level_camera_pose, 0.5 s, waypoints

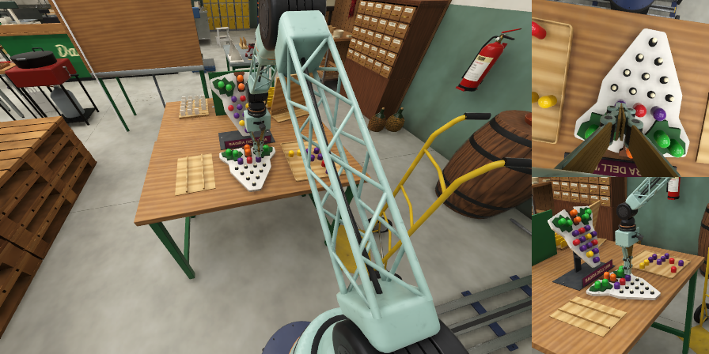R -42 693 901, 0 100 0, -97 0 -23, 0. Camera 1591, 0 70 71, 100 0 0
R489673475500600500403500477000

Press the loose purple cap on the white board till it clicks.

R489678475
